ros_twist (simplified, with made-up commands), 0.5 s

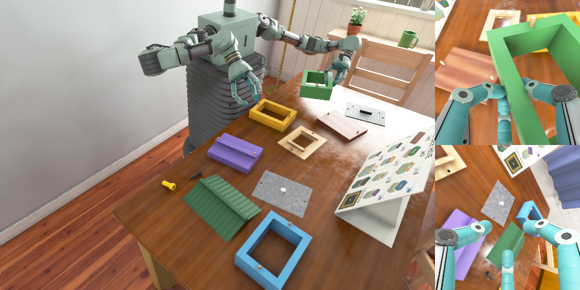R 501 -315 283, 76 -7 -64, 27 -86 42, 50, tips 0 -33 146, 28 17 146, -28 17 146. L 536 272 152, 16 -73 -66, -82 -48 33, 16, tips 0 26 147, 9 -7 142, -7 -10 142. Base. Camera 1022 -978 807, -54 50 -68, 67 74 3

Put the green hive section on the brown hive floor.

right_twist: {linear: {x: 0.003, y: -0.021, z: -0.009}, angular: {x: 0.01, y: 0.00, z: 0.00}}
right_gripper: {position: 0.050}
right_thumb: {thumb_x: 0.000, thumb_y: 0.000, thumb_z: 0.000}
right_index: {index_x: 0.000, index_y: 0.000, index_z: 0.000}
right_middle: {middle_x: 0.000, middle_y: 0.000, middle_z: 0.000}
left_twist: {linear: {x: 0.003, y: -0.018, z: 0.004}, angular: {x: 0.02, y: 0.00, z: 0.00}}
left_gripper: {position: 0.002}
left_thumb: {thumb_x: 0.000, thumb_y: 0.000, thumb_z: 0.000}
left_index: {index_x: 0.000, index_y: 0.000, index_z: 0.000}
left_middle: {middle_x: 0.000, middle_y: 0.000, middle_z: 0.000}
cmd_vel: {linear: {x: 0.041, y: -0.224}, angular: {z: 0.229}}
